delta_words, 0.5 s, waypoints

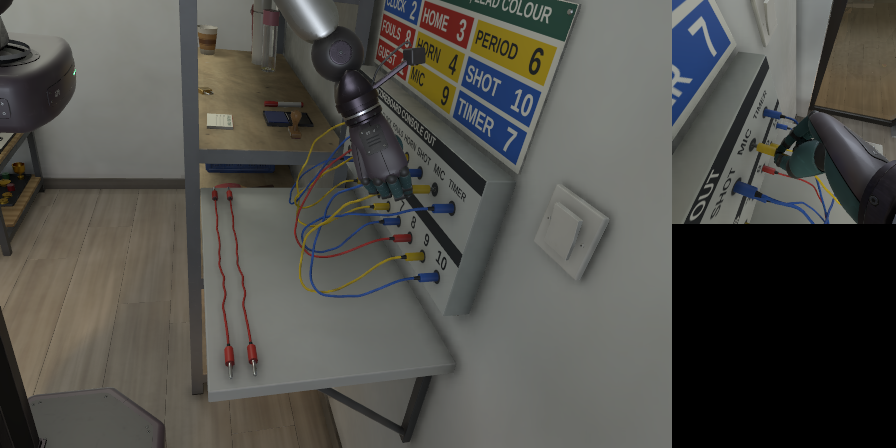R 159 333 706, 48 76 43, 23 36 -90, 0, tips 15 39 124, 16 55 126, 7 44 72, -10 40 63, -21 39 57. Base. Camera 607, 7 51 86, 99 -13 0

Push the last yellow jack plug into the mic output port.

R right 18 up 2 away 7 open 1t502518493i504481492m500500495r500500495l500501496 B500500500
